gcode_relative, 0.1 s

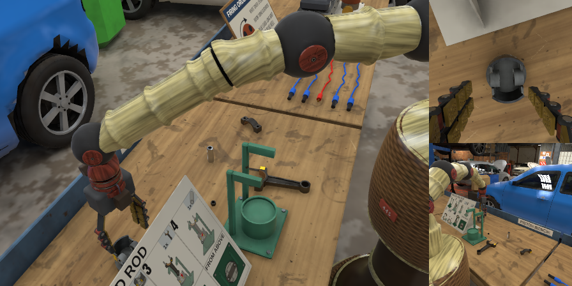R 846 -125 100, 0 0 -100, 83 56 0, 82. Base. Camera 766 448 814, -20 -73 -65, -95 30 -5

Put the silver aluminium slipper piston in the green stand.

G91 G1 X0.7 Y1.9 Z-2.0
